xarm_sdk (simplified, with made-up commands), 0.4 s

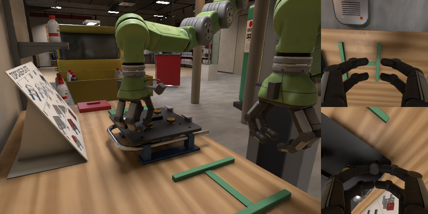R 637 36 86, -1 -1 -100, 81 59 -2, 16, tips 18 -16 131, 18 16 131, -18 8 127, -18 -8 127. L 433 312 112, 0 0 -100, -1 100 0, 24, tips 18 20 131, 18 -20 131, -18 -20 131, -18 20 130. Base. Camera 818 536 302, -44 -85 -28, -89 46 0
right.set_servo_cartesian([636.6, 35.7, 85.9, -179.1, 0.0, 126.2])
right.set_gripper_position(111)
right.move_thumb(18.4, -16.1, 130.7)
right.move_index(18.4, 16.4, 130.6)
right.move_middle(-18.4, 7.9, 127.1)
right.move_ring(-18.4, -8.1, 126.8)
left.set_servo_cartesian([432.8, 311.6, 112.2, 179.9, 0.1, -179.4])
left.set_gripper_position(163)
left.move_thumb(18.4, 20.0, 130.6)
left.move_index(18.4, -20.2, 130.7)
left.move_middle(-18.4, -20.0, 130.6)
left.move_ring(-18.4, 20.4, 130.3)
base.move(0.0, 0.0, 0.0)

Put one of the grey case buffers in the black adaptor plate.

right.set_servo_cartesian([639.7, 47.1, 77.1, -180.0, -0.2, 126.2])
right.set_gripper_position(13)
right.move_thumb(18.4, -9.8, 127.6)
right.move_index(18.4, 6.2, 125.8)
right.move_middle(-18.4, 8.2, 127.4)
right.move_ring(-18.4, -8.5, 127.4)
left.set_servo_cartesian([432.7, 311.1, 112.4, 179.9, 0.0, -179.4])
left.set_gripper_position(164)
left.move_thumb(18.4, 20.8, 130.1)
left.move_index(18.4, -20.4, 130.9)
left.move_middle(-18.4, -20.7, 130.5)
left.move_ring(-18.4, 21.0, 130.4)
base.move(-0.1, -0.1, 0.0)
